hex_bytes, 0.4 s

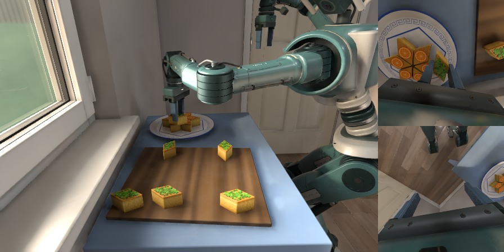R 337 95 1111, 0 100 0, -64 0 -77, 110. L -56 317 831, -1 100 1, -51 0 -86, 33. Base. Camera 1163, -2 40 92, 100 5 0

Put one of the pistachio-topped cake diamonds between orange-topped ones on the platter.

8008008008008008000007FB7EF898800800800B7B800800800
